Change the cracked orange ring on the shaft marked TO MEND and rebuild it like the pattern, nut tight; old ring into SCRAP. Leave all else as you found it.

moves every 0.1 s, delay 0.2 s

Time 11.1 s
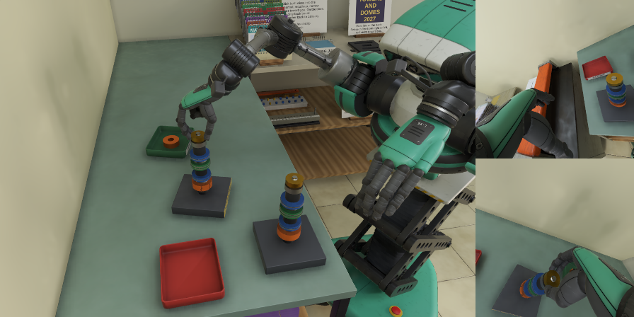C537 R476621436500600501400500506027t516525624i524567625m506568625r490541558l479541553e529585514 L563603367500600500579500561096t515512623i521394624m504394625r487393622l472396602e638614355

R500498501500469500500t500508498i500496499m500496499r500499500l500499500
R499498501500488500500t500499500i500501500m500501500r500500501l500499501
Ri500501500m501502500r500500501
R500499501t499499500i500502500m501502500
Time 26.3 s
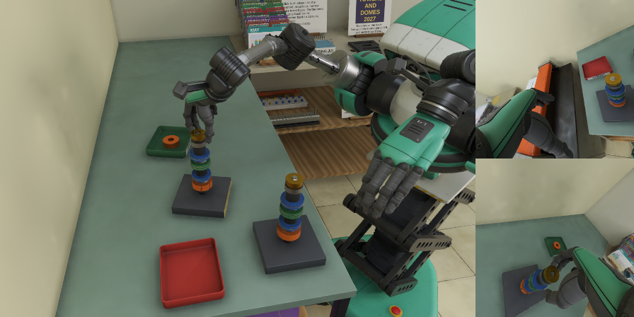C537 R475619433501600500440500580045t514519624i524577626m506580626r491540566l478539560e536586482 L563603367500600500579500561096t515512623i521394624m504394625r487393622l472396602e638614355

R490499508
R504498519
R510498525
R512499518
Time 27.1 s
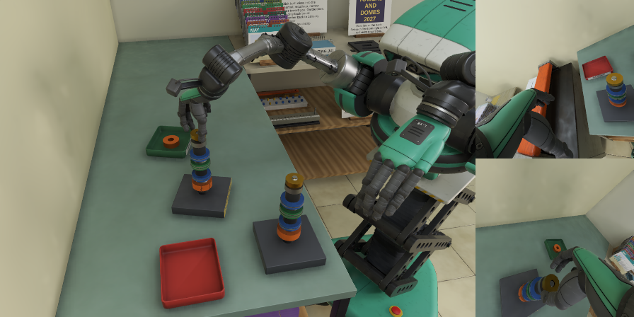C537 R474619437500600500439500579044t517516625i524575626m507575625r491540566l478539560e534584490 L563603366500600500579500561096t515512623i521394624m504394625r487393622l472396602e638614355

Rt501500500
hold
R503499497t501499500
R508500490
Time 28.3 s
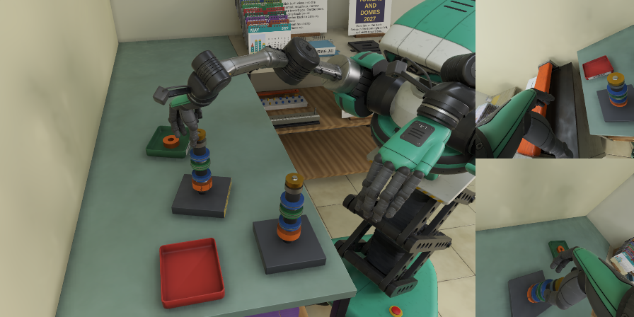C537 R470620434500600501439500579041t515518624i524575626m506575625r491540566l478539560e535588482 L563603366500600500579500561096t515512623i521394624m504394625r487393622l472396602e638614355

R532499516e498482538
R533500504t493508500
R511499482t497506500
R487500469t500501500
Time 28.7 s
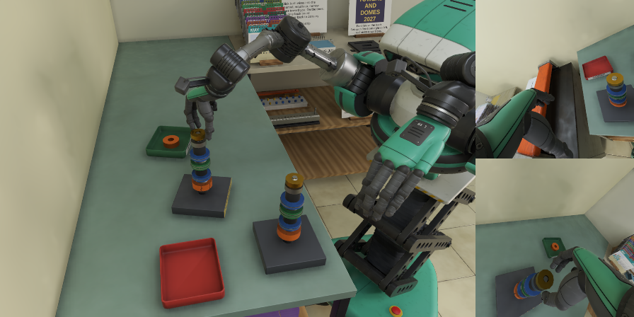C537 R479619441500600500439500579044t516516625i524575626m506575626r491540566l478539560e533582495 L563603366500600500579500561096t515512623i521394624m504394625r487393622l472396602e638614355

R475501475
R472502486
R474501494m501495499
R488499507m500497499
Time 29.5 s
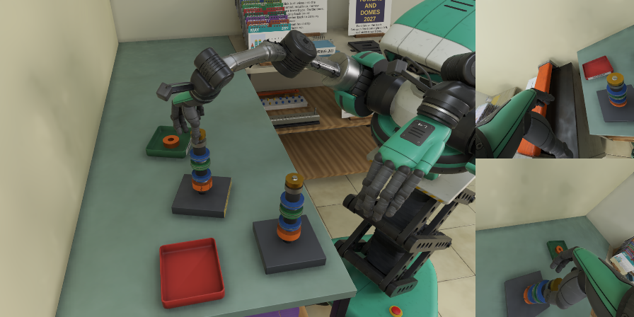C537 R471619436500600500439500579042t515518625i524575626m506575625r491540566l478539560e536587482 L563603366500600500579500561096t515512623i521394624m504394625r487393622l472396602e638614355

R533499504t492508499m500501500
R511498482t496506499
R490500473t499502500
R484502488t501500500
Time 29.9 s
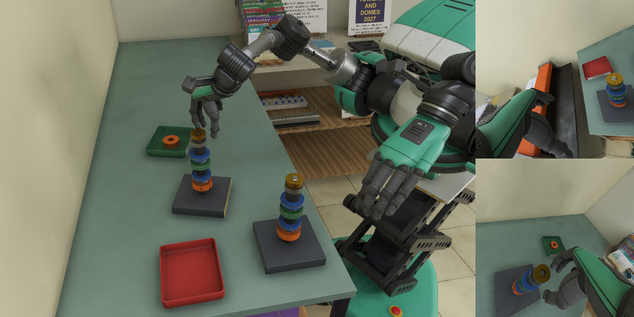C537 R481618438500600500439500579042t514519624i524575626m506576625r491540566l478539560e534582493 L563602367500600500579501561096t515512623i521394624m504394625r487393622l472396602e638614355

R488501504
R494500507t501499500i500495499m500498500
Ri500499499
hold
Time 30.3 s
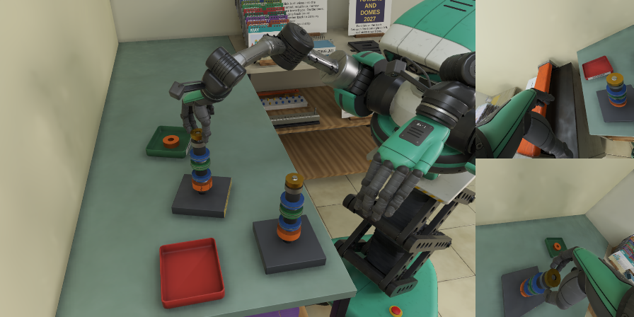C537 R476619436501600500439500580042t515519624i524575626m506576625r491540566l478539560e534584488 L563603366500600500579500561096t515512623i521394624m504394625r487393622l472396602e638614355

Ri500501500
R500499500t500502500
Rt501512498i499495500m500495499r500500499l500500499
R501498501t500503500i500497500m500496500r499500500l501500500
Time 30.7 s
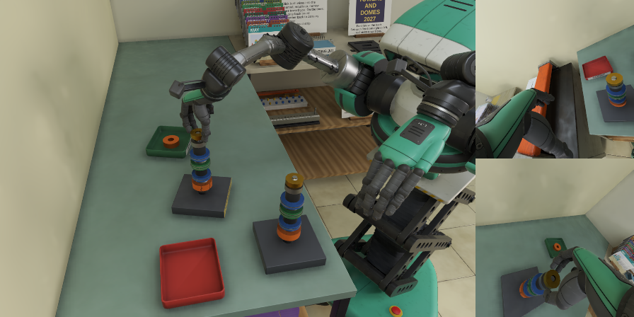C537 R476619436500600500439500579041t515519624i524575625m506575625r491540566l478539560e534584488 L563603367500600500579500561096t515512623i521394624m504394625r487393622l472396602e638614355

Rt500503500i500496500m500496500
Rt500502500i500499500m500499500r500500501
Rt501520495i499491498m500491497r500501498l500500498
Rt502526492i499489497m500489496r500500497
Rt502522494i499490498m500491497l501500497
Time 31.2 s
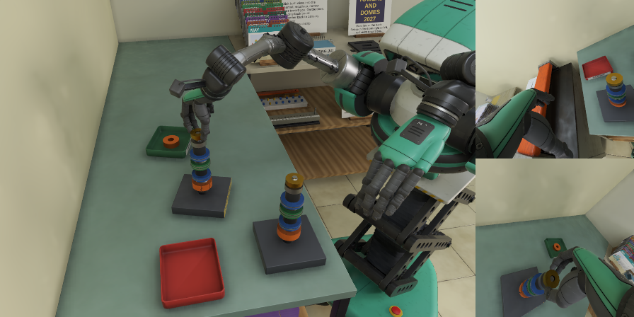C537 R476619436500600500439500579031t515524624i524570625m506570625r490540565l479539559e534584489 L563603367500600500579500561096t515512623i521394624m504394625r487393622l472396602e638614355

Rt503526491i499488497m500489496r500500497l501501497
Rt503531488i498485496m500486495r500500497
R500499500500493500500t504534486i498484495m499485494l500500498
R500499500500475500500t505538483i497481494m499483493r500500497l500500498
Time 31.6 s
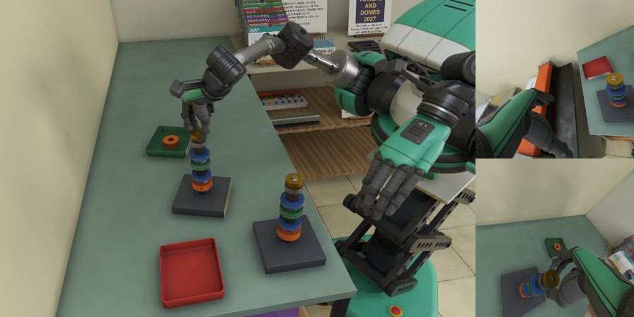C537 R476619436500600500439500579028t515526624i524569625m506569624r490540562l479540556e534584489 L563603367500600500579500561096t515512623i521394624m504394625r487393622l472396602e638614355

R499499501500460501500t506541480i497478493m499481492l500500498
R499498501500454501500t506542479m500480491r500501497l500501498e495493550
R499498501500453500500l500501498
R499498500500453500500m501482492
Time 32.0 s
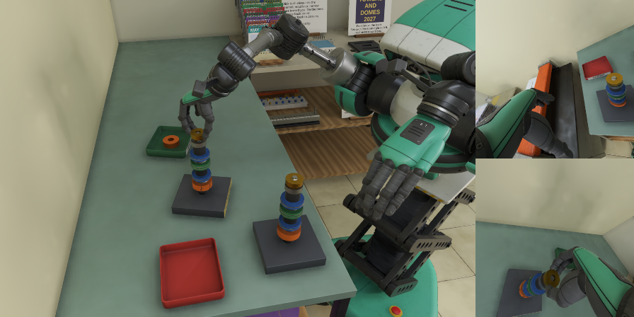C537 R476619436500600501412499548027t515527624i523570625m505568624r490540559l479540553e532582499 L563603367500600500579500561096t515512623i521394624m504394625r487393622l472396602e638614355

R499498500500453500500t505539481i498479493r500501499l500501499
R499498500499453500500t504537483i498481494m500484493l500501499
R500498499499453500500t504535485i498482494m500485494r500501499
R500498499499453501500t503533487i498483495r499501499e496516522
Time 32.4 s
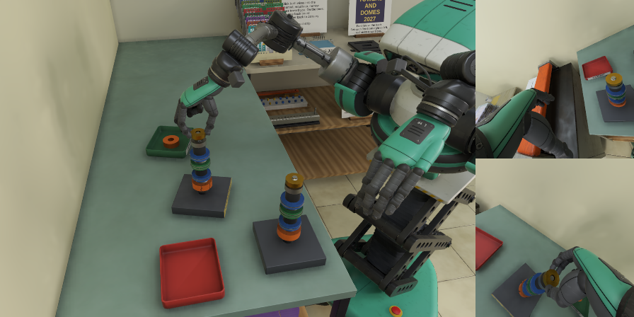C537 R476619436500600501402501480027t515527624i523570625m506568624r490541557l478541552e530584518 L563603367500600500579500561096t515512623i521394624m504394625r487393622l472396602e638614355

R500498500499460501500t503532487m500486494
R500493500499479501500t504531488m499486495r500501499
R500488500500494500500t504530488i498484495m499487495
R501479500
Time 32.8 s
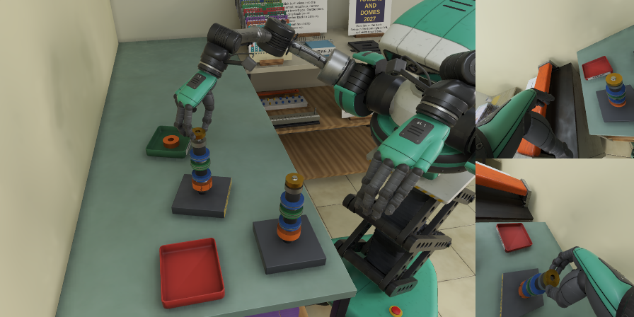C537 R476618436499600500432500427028t515527624i524570625m506569624r490542556l478542551e528591528 L563603367500600500579500561096t515512623i521394624m504394625r487393622l472396602e638614355

R501476504t504532487i498483495m500486495
R502482514t504535485i498481494m500484494
R502493523500501500500t505536484i497480494m500483493
R502505529500505500500
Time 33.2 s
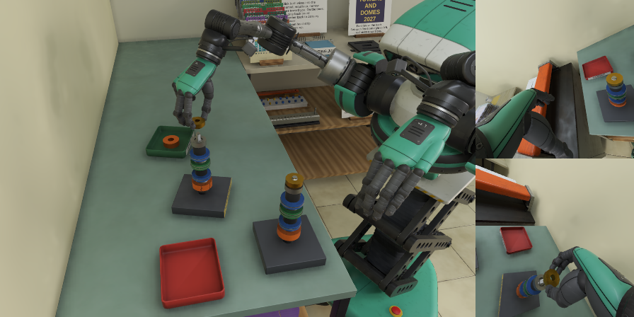C537 R476610437500600500432500426027t515527623i524570625m505569624r490543556l478542551e528589527 L563603366500600500579500561096t515512623i521394624m504394625r487393622l472396602e638614355

R502519530500509500500
R502532528500514500500
R502540526500518499500
R502543526500519499500e506518525
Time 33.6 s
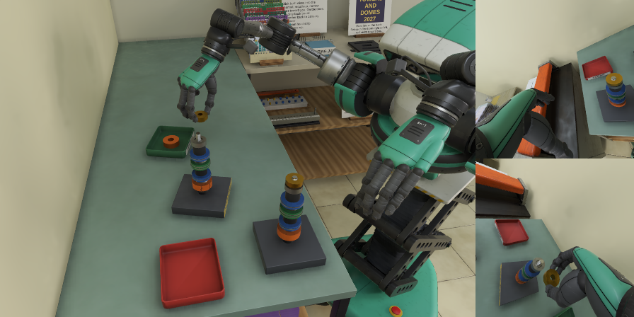C537 R477617451499600500423499436027t515527623i523570625m505568624r490543556l478542551e530595540 L563603367500600500579500561096t515512623i521394624m504394625r487393622l472396602e638614355

R502544527500519500500e507517523
R502543527500519500500e507518521
R502543527500519500500e506518517
R502544526500519499500
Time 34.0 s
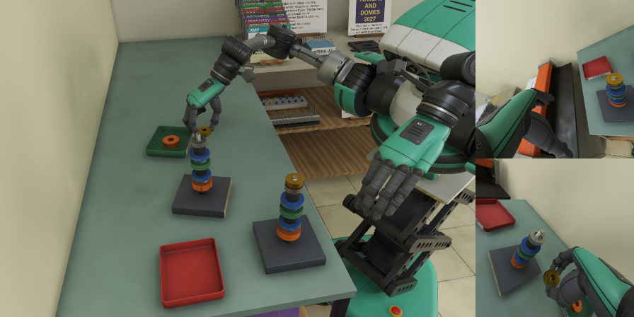C537 R477634461499600500410499457027t515527623i523570625m505568624r490543556l478542551e532601549 L563603367500600500579500561096t515512623i521394624m504394625r487393622l472396602e638614355

R502544523500517499500
R501543518501513500500
R500537511501508500500
R500526505
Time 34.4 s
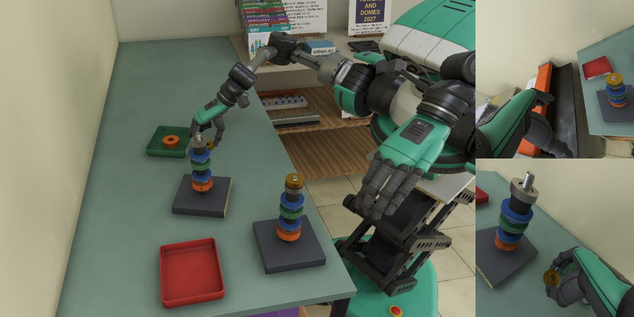C537 R478656473500600500401500484027t515527623i523570625m505568624r490543556l478542551e535611557 L563603367500600500579500561096t515512623i521394624m504394625r487393622l472396602e638614355

R501514501
R501505500t503535484i498479493m501484493
hold
hold
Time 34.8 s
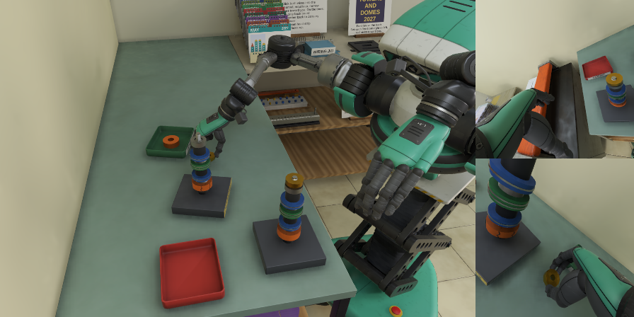C537 R478664474500600500401500487027t515527623i523570625m505568624r490543556l478542551e535613557 L563603367500600500579500561096t515512623i521394624m504394625r487393622l472396602e638614355

R500503500
R501507500
R501510500
R501511500t505535485
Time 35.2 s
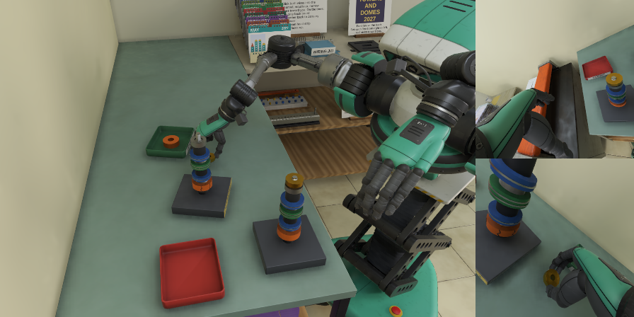C537 R478665474500600500401500487027t514527623i524570625m506569624r490543556l478542551e535613557 L563603367500600500579500561096t515512623i521394624m504394625r487393622l472396602e638614355

R501510500
R501507500t504527491i498485496m499488496
R500503500t501509498i499495499m500496499
Rt500499500i500501500m500501500
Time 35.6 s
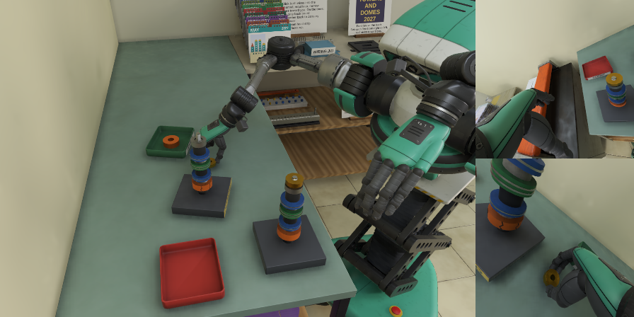C537 R479670474500600500401500487027t514527623i524570625m506569624r490543556l478542551e535614557 L563603367500600500579500561096t515512623i521394624m504394625r487393622l472396602e638614355

Ri500502500
Rt500499500i500502500m500502500
hold
Rt500496499i500504500m500504500r500500501
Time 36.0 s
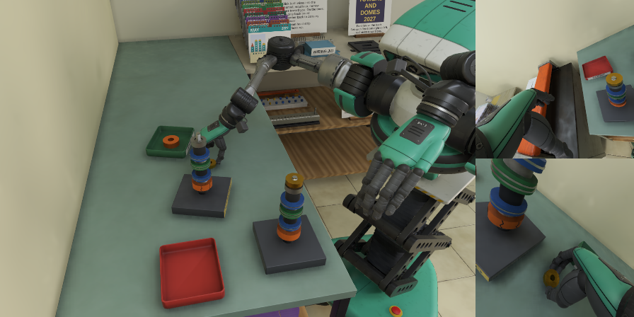C537 R478670474500600500401500487032t514525624i525572625m506571625r490543556l478542551e535614557 L563603367500600500579500561096t515512623i521394624m504394625r487393622l472396602e638614355

Rt501488500i500509500m500509500r500499502l500500503
Rt501490500i499508500r500498506l501498505
Rt501494501i499504500m500504500r500499504l501497505
Ri499500500r500499506l501498504
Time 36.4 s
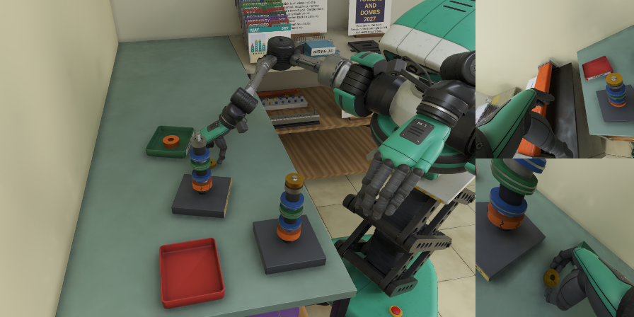C537 R478670474500600500401500487045t514517624i524578625m506577625r490542557l478542552e535614557 L563603367500600500579500561096t515512623i521394624m504394625r487393622l472396602e638614355

Rr500499505l500500503
Rl500500502
Rl500500502
Rr500500501
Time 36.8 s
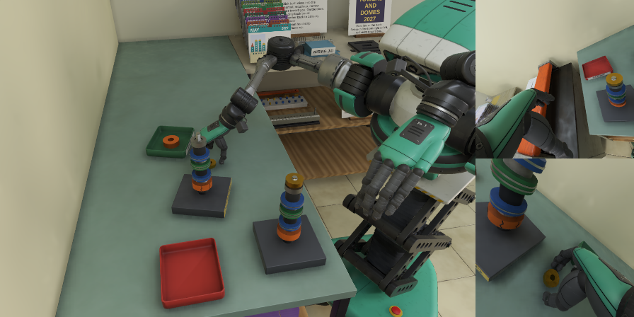C537 R478670474500600500401500487051t515514624i523580625m506579625r490540564l479539558e535614557 L563603367500600500579500561096t515512623i521394624m504394625r487393622l472396602e638614355

R500499500t500497500i500503500m500503500
R500495500
R500488500t500497500
R501478500
R501470500
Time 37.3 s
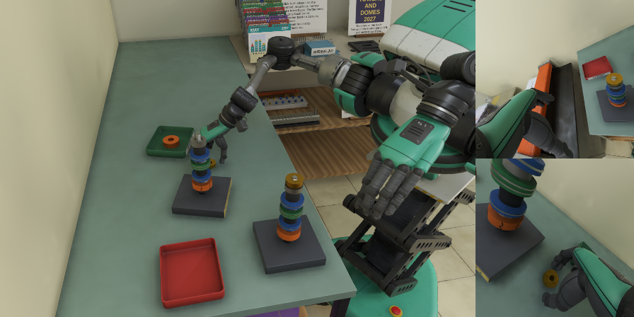C537 R478669474500600500401500487055t515512624i523582625m506582625r490540566l479539559e535614557 L563603367500600500579500561096t515512623i521394624m504394625r487393622l472396602e638614355

R500466501
R500467501
R501476500
R501484499
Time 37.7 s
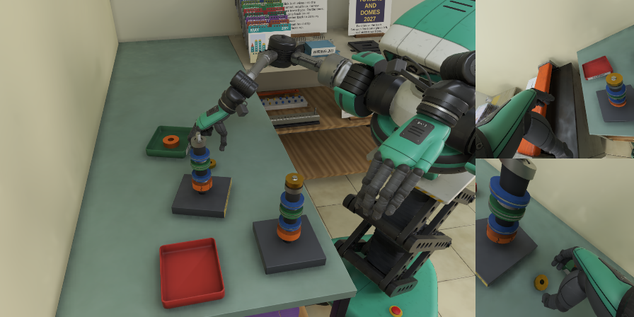C537 R478654474500600500401500487056t515511624i523583625m506582625r490540566l479539559e535612557 L563603367500600500579500561096t515512623i521394624m504394625r487393622l472396602e638614355

R500492500
hold
hold
hold
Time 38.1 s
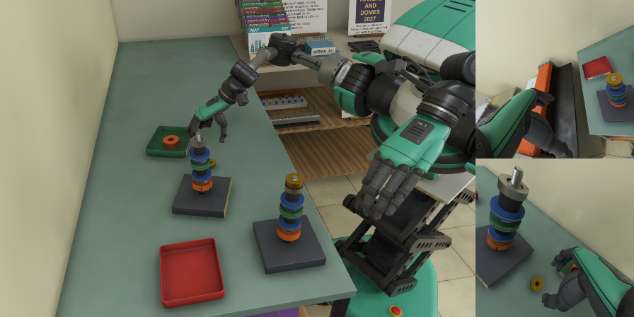C537 R478650474500600500401500487056t515511624i523583625m506582625r490540566l479539559e535611557 L563603367500600500579500561096t515512623i521394624m504394625r487393622l472396602e638614355

hold
Rt500499500i500501501
Rt500494501i498507502m499490497
Rt500486501i495515501m499471481
Rt501481499i494519498m500465462
Rt501483498i494515497m501474459
Rt500490498
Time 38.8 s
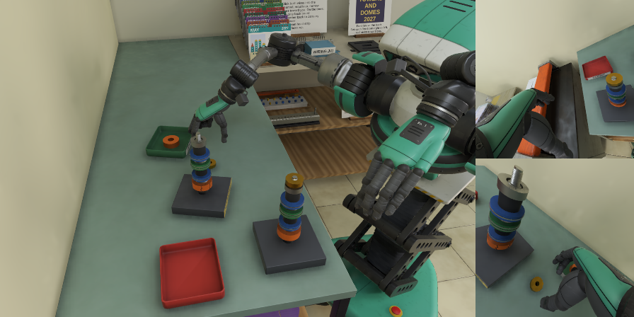C537 R478650474500600500401500487063t515498625i519598626m505554605r490540566l479539559e535611557 L563603367500600500579500561096t515512623i521394624m504394625r487393622l472396602e638614355

hold
Rm500499494
Rm500500495
R500498498498501500500t500505501i499495501
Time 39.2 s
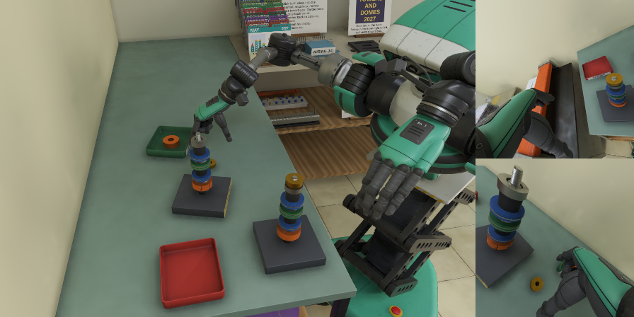C537 R478650474500600500401500487071t515488623i516604624m506543578r490540566l479539559e535611557 L563603367500600500579500561096t515512623i521394624m504394625r487393622l472396602e638614355

R500494495494503500500t500511501i499489501
R501489491490505501500t500513501i500488501
R501485487486506501500t500504501i501500500
R500483485484507501500t500510501i500494501m500500498r500500498l500500499
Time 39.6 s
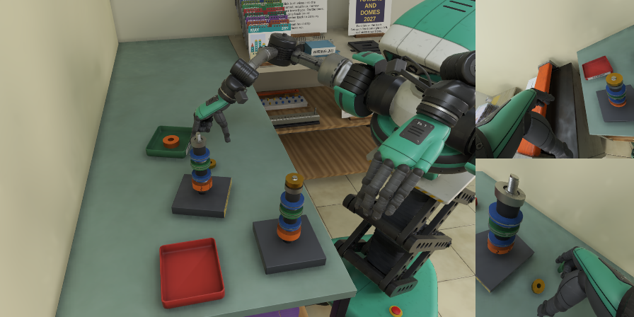C537 R478648472500600494401499490058t515496624i515595626m506543574r490540566l479539559e535611557 L563603367500600500579500561096t515512623i521394624m504394625r487393622l472396602e638614355

R500482484483507500500t500504500i500498499m500500501r499500500l501500500
R501483484483507500500t500501499i500499499m500500501r500500501
R501483484483507501500t500499499i500502499l500500501
R501484483483508501500t500505500i500496500m500500499r500501500
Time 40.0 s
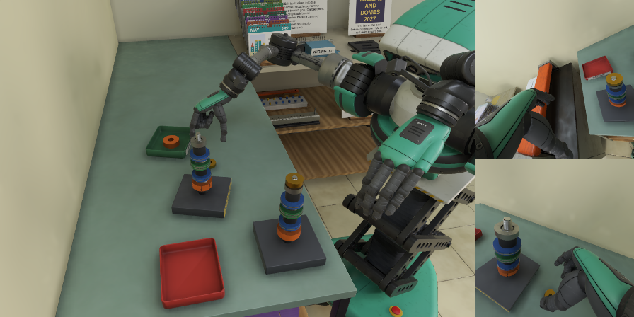C537 R478640463497595468400498502048t515504625i515591626m506543574r490540566l479539559e536611557 L563603367500600500579500561096t515512623i521394624m504394625r487393622l472396602e638614355

R500484481483508501500t500514500i500487500m500500497r500500497l500500498
R499487476485507501500t500502500i500499500m500501500r499500500l501500500
R498491471487505500500t500495500i500504500m500500501r500500501
R496496468490504500500l500500501e490487482
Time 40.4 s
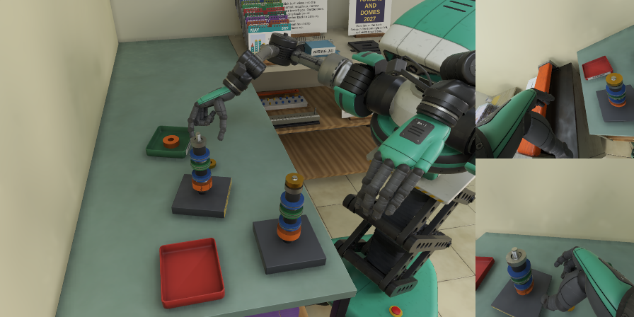C537 R478634456492585449401498513037t515511625i515584626m506543572r490540565l479539559e535611557 L563603367500600500579500561096t515512623i521394624m504394625r487393622l472396602e638614355

R495502467
R495504472498501501500
R496505480
R498502488
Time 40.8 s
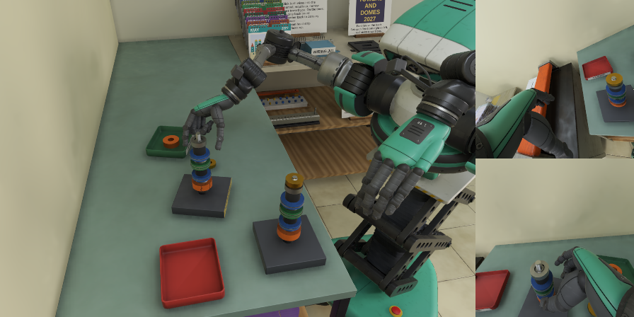C537 R476633440489579440402500518048t515504625i515590626m506543574r490540566l479539560e530605547 L563603367500600500579500561096t515512623i521394624m504394625r487393622l472396602e638614355

hold
hold
R500499501
hold
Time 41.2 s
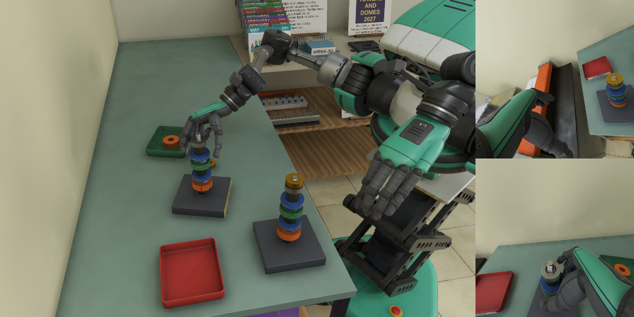C537 R476634437488579439402500519048t515503625i515590626m506543574r490540566l479539560e529604544 L563603367500600500579500561096t515512623i521394624m504394625r487393622l472396602e638614355

R500500500
R501501501t500506500i500495500m500500499r500500499l500500499
R501502501t500501500i500499500m500500501r499500500l501500500
Rt500505500i500495500m500500501r499500500
Rt500509500i500491500r500500501l500500501
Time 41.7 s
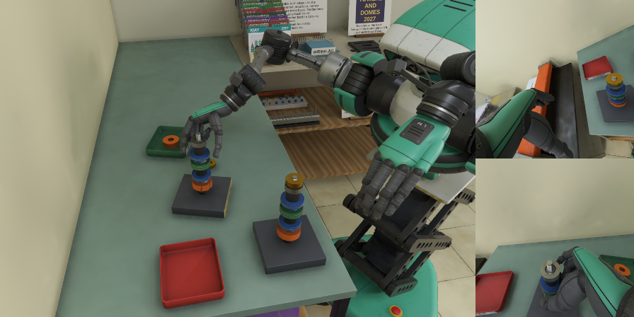C537 R476634437488579439402500518044t515506625i515587626m506543574r490540566l479539559e529604544 L563603367500600500579500561096t515512623i521394624m504394625r487393622l472396602e638614355

Rt500510500i500490500
Rt500509500i500491500
Rt500502500m500500499
Rt500499499
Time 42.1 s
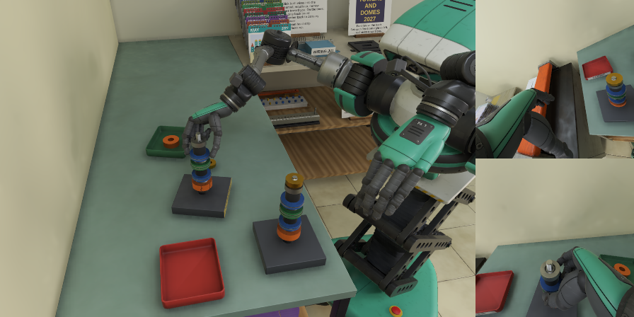C537 R476635437488579439402500518031t515514625i515578626m506543575r490540566l478539560e529604544 L563603367500600500579500561096t515512623i521394624m504394625r487393622l472396602e638614355

Rt501506499i501490498m500500498r500500498l501500498
Rt501515498i502484497m500500497r500500497
Rt501520497i502481496m500500497l501500497
Rm500500497r500500497l501500497
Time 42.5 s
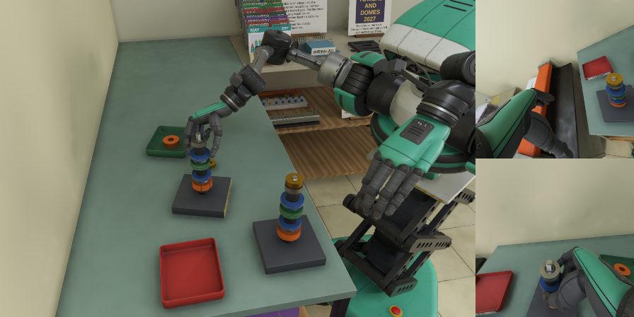C537 R476635437488579439402500519029t515515624i515575625m506543573r490540565l479539559e529604544 L563603367500600500579500561096t515512623i521394624m504394625r487393622l472396602e638614355

Rt501522496i502479495m500500497r500500497
Rt502521496m500500497r500500497l500500498
Rm500500497r500500497l500500498
hold
Rm500500497r500501497l500501498
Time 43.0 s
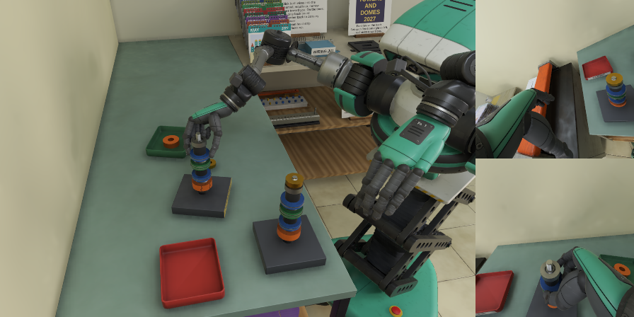C537 R476635437488579439402500518027t515517624i515574625m506544567r490540560l479539555e529604544 L563603367500600500579500561096t515512623i521394624m504394625r487393622l472396602e638614355

hold
R501497501m500500497r500501498l500501498
R501493501
R501487500m500501498r499501498l500501498
R501480500
R501472501
